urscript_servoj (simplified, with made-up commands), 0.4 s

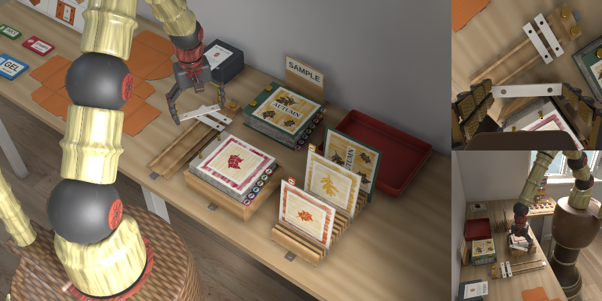R joints -23 46 -4 109 0 28 -33, 571 226 924, 1 0 -100, 83 -56 1, 119. Torso joints 319. Base. Camera -253 -620 2075, 49 45 -75, 61 -79 -8
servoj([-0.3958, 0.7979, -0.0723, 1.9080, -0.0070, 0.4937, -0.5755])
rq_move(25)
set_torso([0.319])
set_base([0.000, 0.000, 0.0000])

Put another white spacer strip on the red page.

servoj([-0.3665, 0.7333, -0.0418, 1.9963, -0.0178, 0.4431, -0.8943])
rq_move(44)
set_base([0.000, 0.000, -0.0001])
